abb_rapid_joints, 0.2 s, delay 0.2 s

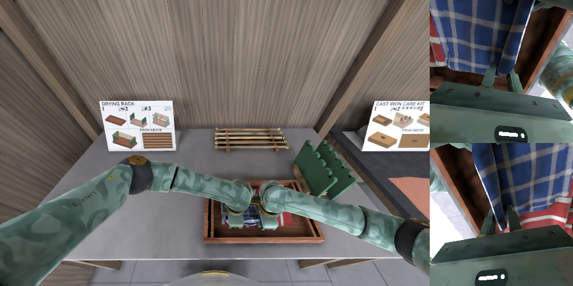R joints 38 43 -74 113 76 -100 7, 316 -180 43, -1 1 -100, 100 0 -1, 24. L joints 68 -3 -111 83 90 -83 28, 320 -69 46, 0 1 -100, -100 1 0, 24. Torso joints 446. Base. Head 0 44. Camera 116 0 666, 72 0 -69, 0 -100 0
T_ROB_R: MoveAbsJ [37.5,42.8,-73.9,112.6,76.1,-100.0,7.3], vmax, fine, tool0;
T_ROB_R: g_MoveTo 24.0;
T_ROB_L: MoveAbsJ [68.1,-3.3,-110.6,82.6,90.1,-83.1,28.1], vmax, fine, tool0;
T_ROB_L: g_MoveTo 24.4;
Set_torso [445.6];
Set_base [0.0,0.0,0.0];
Set_head [0.0,44.0];

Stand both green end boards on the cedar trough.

T_ROB_R: MoveAbsJ [37.2,43.9,-74.3,115.5,76.2,-101.1,9.5], vmax, fine, tool0;
T_ROB_L: MoveAbsJ [68.6,-3.1,-111.1,85.4,90.0,-83.8,31.0], vmax, fine, tool0;
Set_base [0.0,-0.1,0.0];
